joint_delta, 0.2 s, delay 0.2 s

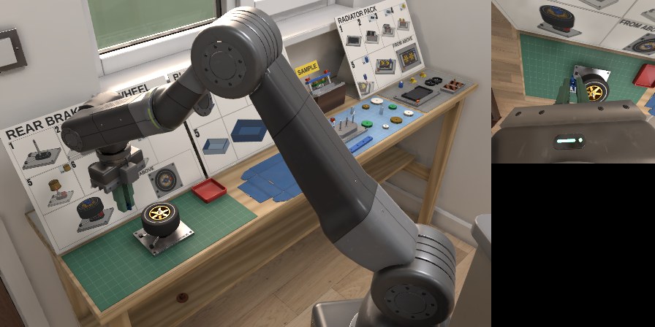R joints -62 48 65 0 67 11, 397 503 109, 0 1 -100, 78 -62 0, 12. Torso joints 355. Camera -390 294 741, 82 -6 -57, -9 -100 -3

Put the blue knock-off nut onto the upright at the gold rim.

R535447604500451465488
